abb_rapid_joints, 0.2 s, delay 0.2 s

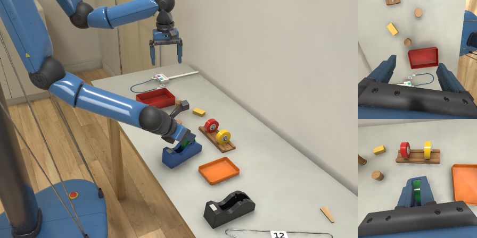R joints 21 5 68 50 -49 105, 569 -263 881, 66 37 -65, 49 -87 0, 18. L joints -20 24 84 1 -106 106, 552 41 1034, 3 -3 -100, -100 7 -3, 94. Torso joints 845. Base. Camera 296 -1162 1578, 21 80 -56, 97 -24 2
T_ROB_R: MoveAbsJ [20.8,5.4,68.3,49.7,-49.4,104.8], vmax, fine, tool0;
T_ROB_R: g_MoveTo 17.7;
T_ROB_L: MoveAbsJ [-19.8,24.0,84.3,1.3,-106.0,106.4], vmax, fine, tool0;
T_ROB_L: g_MoveTo 94.0;
Set_torso [845.0];
Set_base [0.0,0.0,0.0];

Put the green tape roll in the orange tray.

T_ROB_R: MoveAbsJ [20.9,2.7,81.5,43.7,-56.3,114.6], vmax, fine, tool0;
T_ROB_R: g_MoveTo 0.0;
T_ROB_L: MoveAbsJ [-19.8,24.0,84.4,1.3,-106.0,106.4], vmax, fine, tool0;
